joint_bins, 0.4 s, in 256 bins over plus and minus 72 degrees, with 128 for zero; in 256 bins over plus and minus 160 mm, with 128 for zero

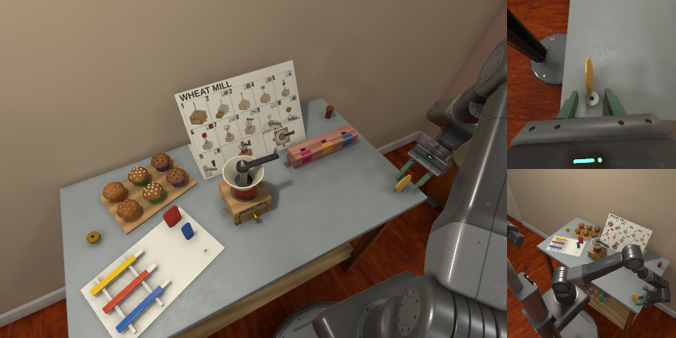R joints 48 69 62 17 78 25, 406 -376 29, -10 53 -84, 98 17 0, 50. Torso joints 526. Base. Camera 116 281 764, 58 -22 -79, -38 -93 -1

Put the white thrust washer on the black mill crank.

128 130 127 128 127 127 22 128 128 128 128
